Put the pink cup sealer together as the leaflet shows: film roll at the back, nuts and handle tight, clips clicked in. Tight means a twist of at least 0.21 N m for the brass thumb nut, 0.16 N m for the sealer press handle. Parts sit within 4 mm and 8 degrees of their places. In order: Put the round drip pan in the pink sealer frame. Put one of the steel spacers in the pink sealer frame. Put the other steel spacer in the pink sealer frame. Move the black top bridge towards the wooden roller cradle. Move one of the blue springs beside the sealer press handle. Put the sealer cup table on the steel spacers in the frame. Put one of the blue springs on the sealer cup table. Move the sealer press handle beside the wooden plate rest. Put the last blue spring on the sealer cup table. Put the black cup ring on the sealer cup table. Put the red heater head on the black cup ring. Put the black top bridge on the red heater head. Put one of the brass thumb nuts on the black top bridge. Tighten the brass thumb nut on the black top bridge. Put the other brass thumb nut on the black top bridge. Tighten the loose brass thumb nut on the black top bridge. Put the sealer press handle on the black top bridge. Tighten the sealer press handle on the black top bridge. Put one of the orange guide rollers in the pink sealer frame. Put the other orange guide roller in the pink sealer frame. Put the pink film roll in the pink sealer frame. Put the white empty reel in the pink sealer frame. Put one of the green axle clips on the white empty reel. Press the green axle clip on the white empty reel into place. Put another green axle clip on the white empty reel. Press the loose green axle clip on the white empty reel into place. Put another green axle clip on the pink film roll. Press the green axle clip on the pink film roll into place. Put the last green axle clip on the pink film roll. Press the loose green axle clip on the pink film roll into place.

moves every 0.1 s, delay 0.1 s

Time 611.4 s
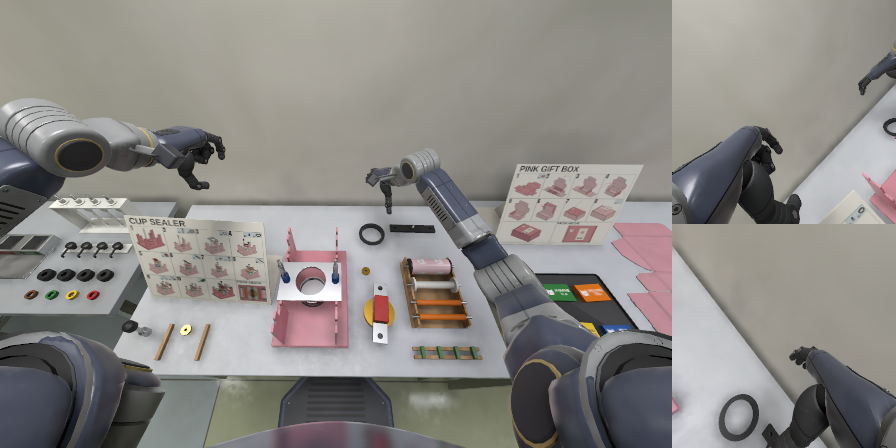C552 R535639383499600502466498594096t515472614i521620615m504621616r488621612l472618592e584606292 L433579348506596526475526407041t515491617i515415618m506457574r490460566l479461559e374555252 E500552

R502550499t500503501i500497501m500499500e492515489
R501550499t500501501i501500500e491513491
R501549500t500502501i500498502e490511493
R501547500t500499500i500501500m500500501e490509496
R501543499
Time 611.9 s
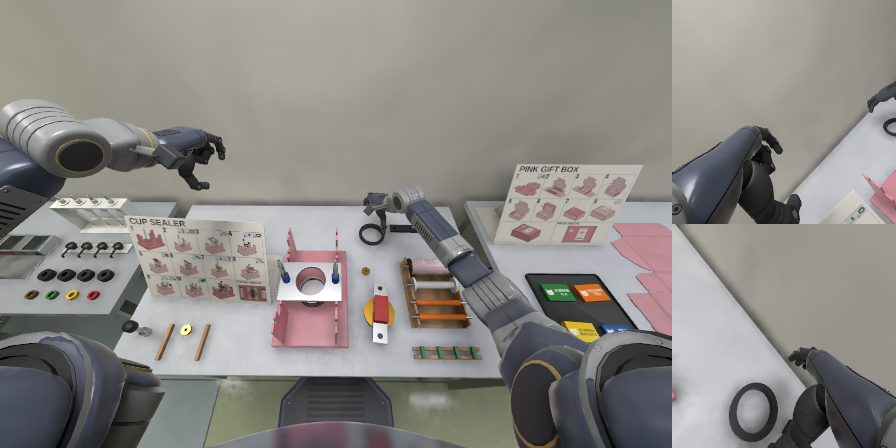C552 R536667383499600501466498594096t515475615i521618617m504620616r488621613l471617592e579613288 L433580348506596526475526407041t515491617i515415618m506457574r490460566l479461559e374555252 E500552

R501532499
R501522499
R501511499
hold
hold
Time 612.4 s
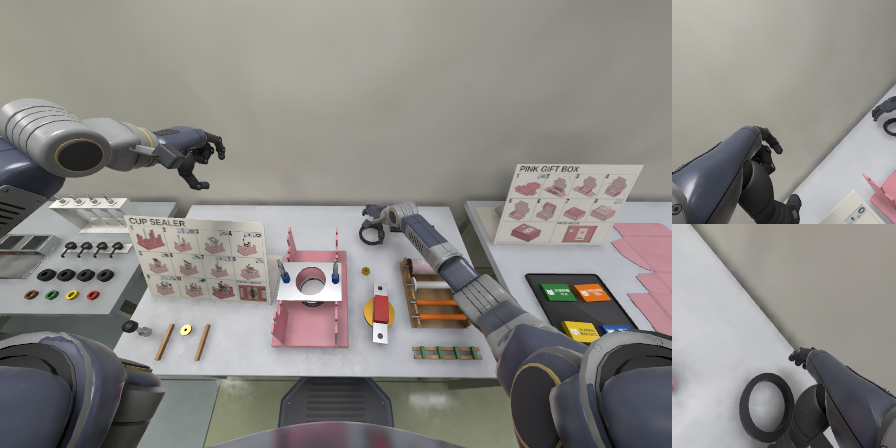C552 R536678383499600502466498594096t515473615i521619616m504620617r488621613l471617592e577615287 L433579348506596526475526407041t515491617i515415618m506457574r490460566l479461559e374555252 E500552

hold
hold
R500512500t500503501i500495503m500495503r500496503l500497503
R500524500t500512507i500487508m500488508r500488508l500490508
R501525499t500512507i500487508m500488508r500488508l500490508
R501520499i500487506m500488505r500487506l501489508
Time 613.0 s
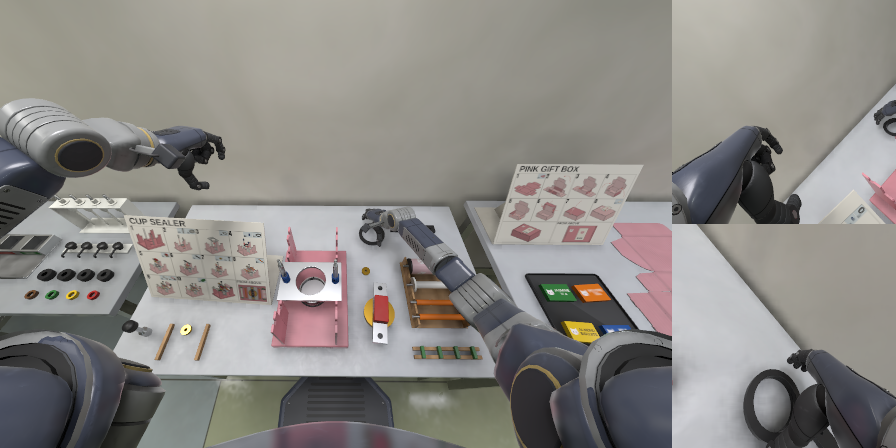C552 R536686384499600502466498594096t515482621i521610622m504611624r488612619l471609599e574615288 L433579348506596526475526407041t515491617i515415618m506457574r490460566l479461559e374555252 E500552

R500511499t500508503i500491503m500488502r500487502l501490506
Rt500507502i500496501m500495500r500495501
Rt500503501i500497501m499500500r500494500l500497502
Rt500512503i500493502m500498500l500498501
R501500499t500521504i500487503m500494501
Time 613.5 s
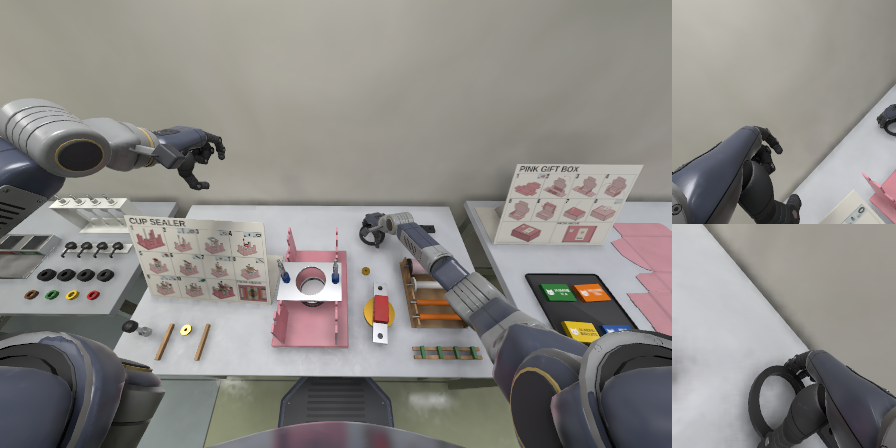C552 R536689384499600502466498594096t515487622i521603625m504604625r488600621l472599605e573615289 L433579348506596526475526407041t515491617i515415618m506457574r490460566l479461559e374555252 E500552

Rt500529505i500483503m501491501r500497501
Rr500496501
Rt500531505i499480502m500488501l500497502
Ri499481502r500497500
hold
R501498498
R501483498
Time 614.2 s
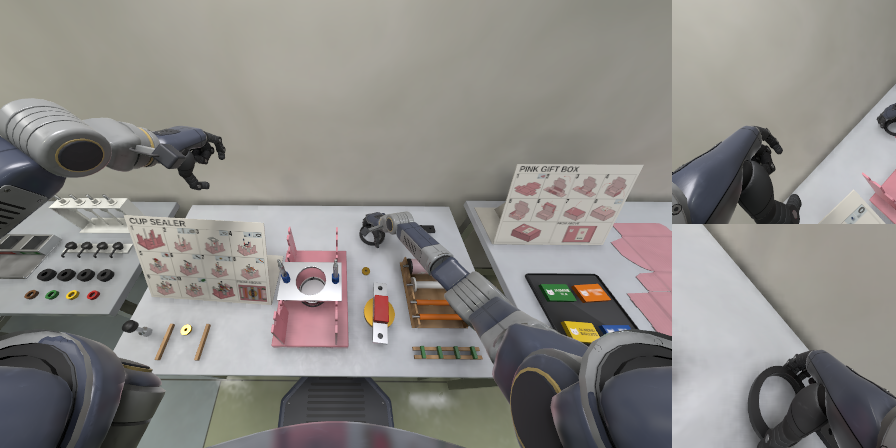C552 R536689384499600502466498594096t515487623i521600625m504602625r488599622l473594608e573615289 L433580348507596526475526407041t515491617i515415618m506457574r490460566l479461559e374555252 E500552

R500466499
R500453499e515494499
R501447499e516491502
R501444499
R500444499
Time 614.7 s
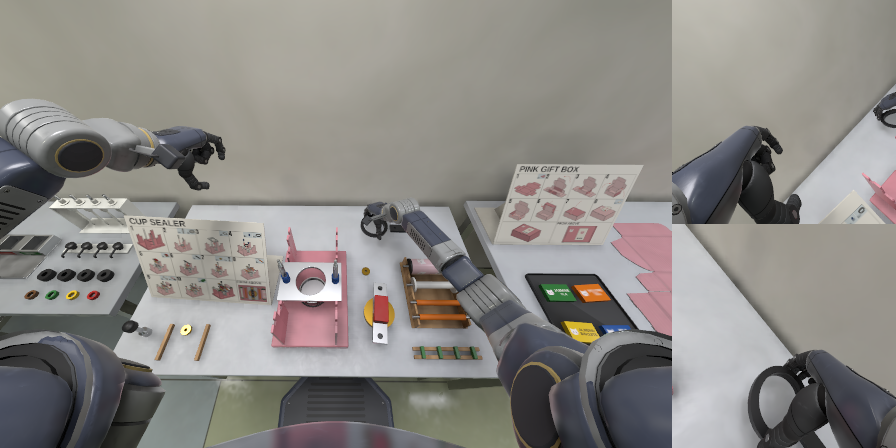C552 R536667384499600502466498594096t515487623i521600625m504602625r488599622l473593608e580613288 L433580348506596526475526407041t515491617i515415618m506457574r490460566l479461559e374555252 E500552

R500445499t499532505i499483502m501490500r500496501
R498446497
R491450489e507487509
R482457478e505491506
R474469469t500531505r500497500
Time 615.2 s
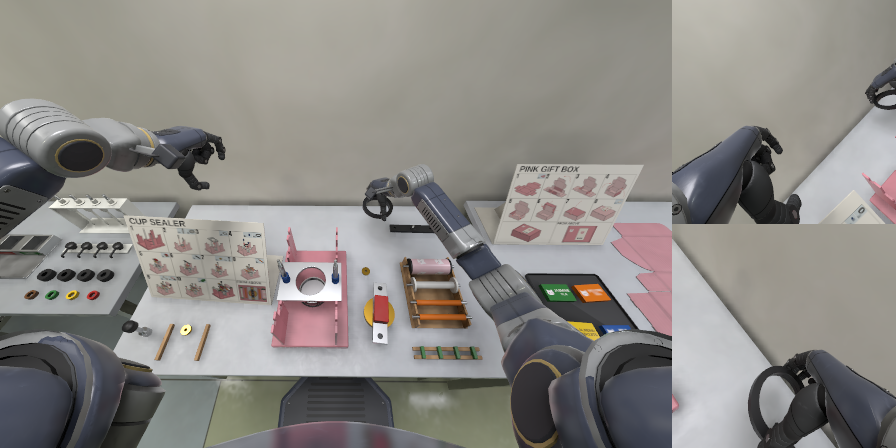C552 R533639380499600502466498594096t515487623i521600625m504603625r488599622l473593608e584608291 L433580348506596526475526407041t515491617i515415618m506457574r490460566l479461559e374555252 E500552

R468480463
R465486460
R465488459
R465488460e490503503
R465488460
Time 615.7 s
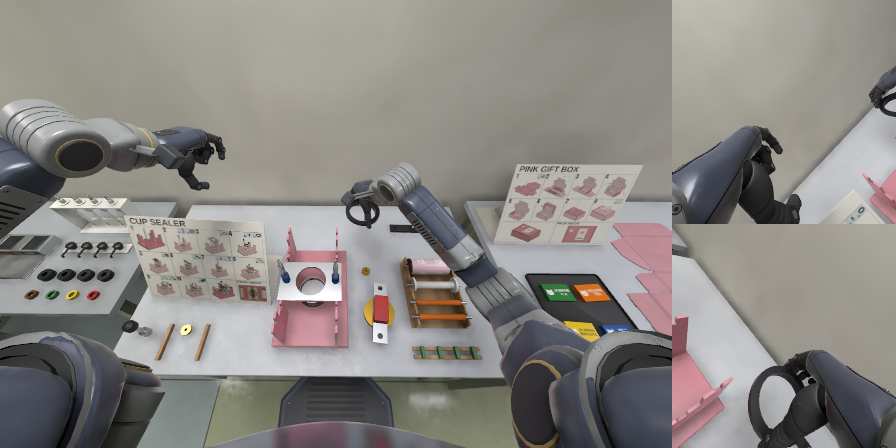C552 R515629360499600502466497594096t515487623i521600625m504602625r488599622l473593608e580611290 L433580348507596526475526407041t515491617i515415618m506457574r490460566l479461559e374555252 E500552

R465487460
R465487459
R465488459
R466488460e477495514
R466488460e474493515
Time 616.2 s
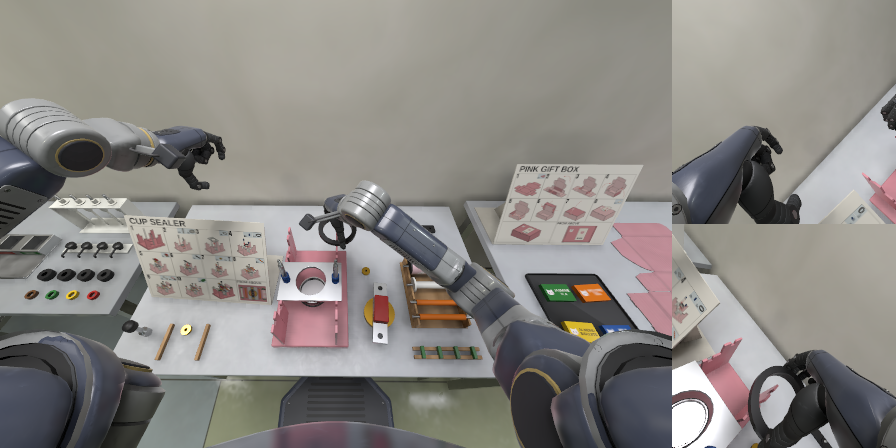C552 R496622338499600502466498594096t515487623i521600625m504602625r488599622l473593608e569611295 L433580348506596526475526407041t515491617i515415618m506457574r490460566l479461559e374555252 E500552

R467492461e471495512
R471510465
R478528473
R489542485
R497550494e511519476
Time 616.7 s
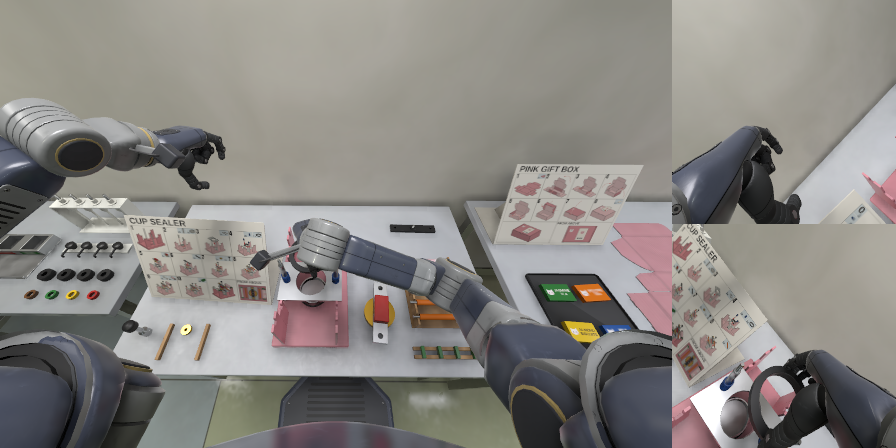C552 R481628321499600502466498594096t515487623i521600625m504602625r488599622l473593608e561615293 L433579348507596526475526407041t515491617i515415618m506457574r490460566l479461559e374555252 E500552

R501551498e514517476
R502546499e511514478
R501536499
R500525499
R501512499
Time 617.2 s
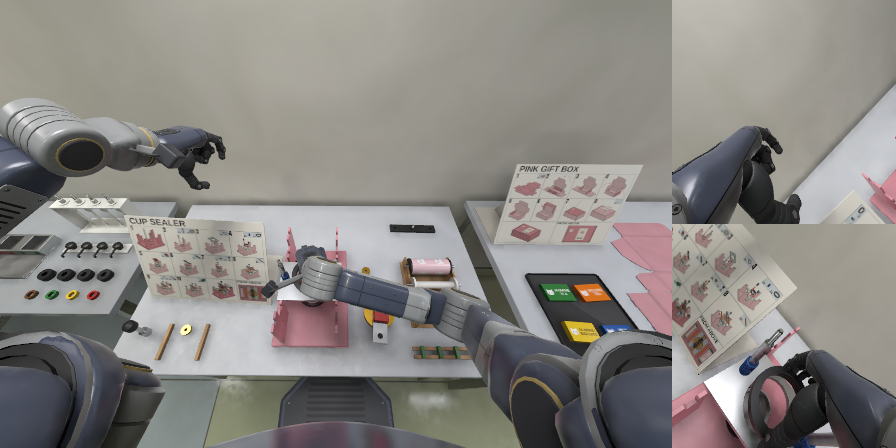C552 R480652320499600502466498594096t515487623i521600625m504602625r488599622l473593608e565622282 L433579348506596526475526407041t515491617i515415618m506457574r490460566l479461559e374555252 E500552

hold
hold
R501499499
hold
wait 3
R502500500
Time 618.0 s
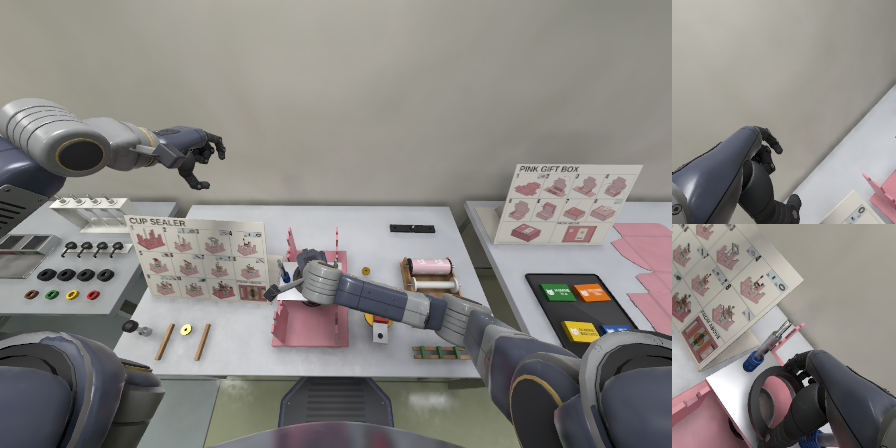C552 R480654320499600502466498594096t515487623i521600625m504602625r488599622l473593608e566622281 L433580348507596526475526407041t515491617i515415618m506457574r490460566l479461559e374555252 E500552

Rt500530505i498483502r501496501
hold
hold
R500500499
R500502500
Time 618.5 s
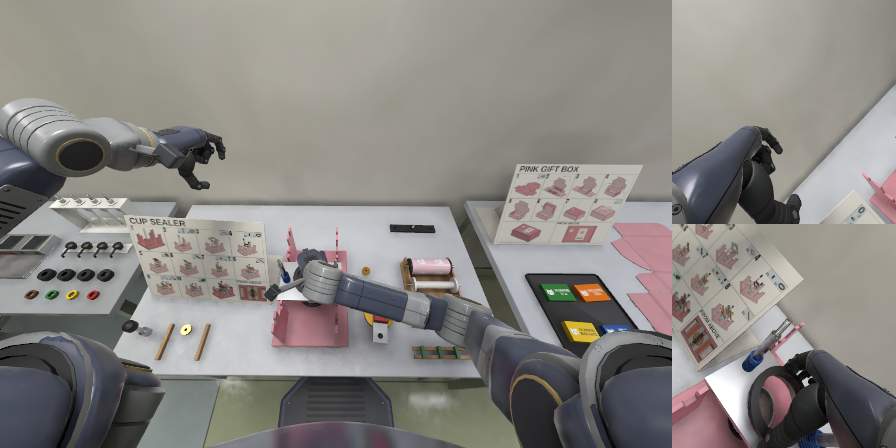C552 R480655321499600502466498594096t515487623i521600625m504602625r488599622l473593608e566622281 L433579348507596526475526407041t515491617i515415618m506457574r490460566l479461559e374555252 E500552

R500504501
R500505500500500499500
R500505499
R500504500
R501505500
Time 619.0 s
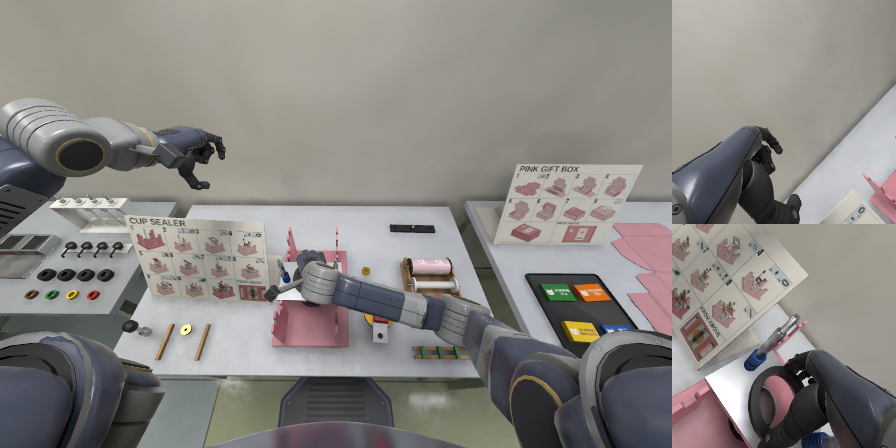C552 R480657321500600502466498594096t515487623i521600625m504602625r488599622l473593608e565623281 L433580348507596526475526407041t515491617i515415618m506457574r490460566l479461559e374555252 E500552

R501505499
R501505499
R501504499
hold
R501499499
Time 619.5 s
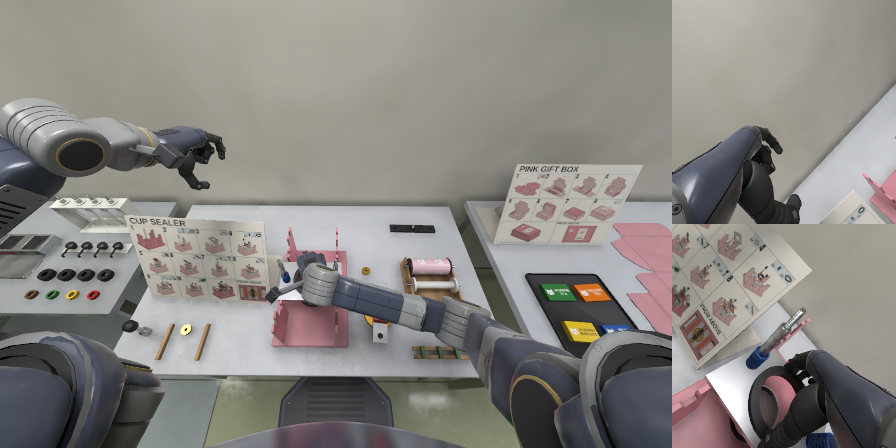C552 R480659322500600502466498594096t515487623i521600625m504602625r488599622l473593608e565623280 L433579348506596526475526407041t515491617i515415618m506457574r490460566l479461559e374555252 E500552

hold
hold
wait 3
Rt500517504i499490502m501494501r500498500l500501500
Rt500503501i500498500m500499500r500499500
Rt500499499i500501500m500501500r500501500
